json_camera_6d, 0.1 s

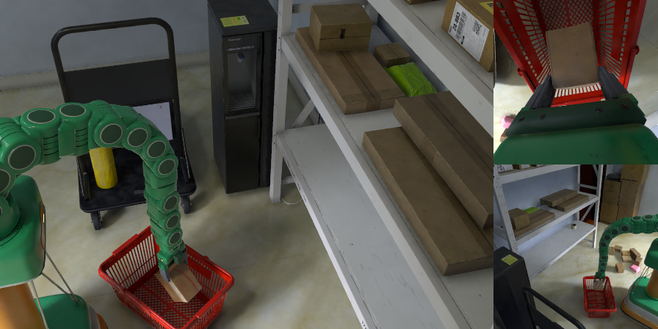R -257 377 2061, 5 73 69, 62 -56 55, 82. Camera 1959, 1 -75 -67
{"arm": {"position": [-0.257, 0.377, 2.061], "rotation": [-0.785, -0.397, 0.476, 0.618, -0.562, 0.549], "gripper": 0.082}}

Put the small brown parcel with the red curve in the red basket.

{"arm": {"position": [-0.258, 0.405, 2.086], "rotation": [-0.783, -0.408, 0.470, 0.622, -0.549, 0.559], "gripper": 0.072}}
